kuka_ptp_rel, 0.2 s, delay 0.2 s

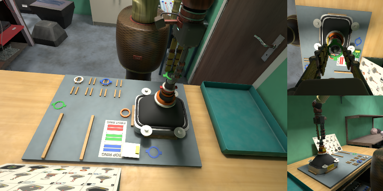R joints -17 17 22 83 0 57 -88, 619 178 1071, -1 0 -100, 97 25 -1, 42. Torso joints 253. Base. Camera 1040 96 1400, -66 -1 -75, -13 99 10

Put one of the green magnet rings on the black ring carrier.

PTP_REL {A1 0.02, A2 0.56, A3 0.56, A4 0.09, A5 0.00, A6 -1.20, A7 -0.02}
GRIP(34.3)
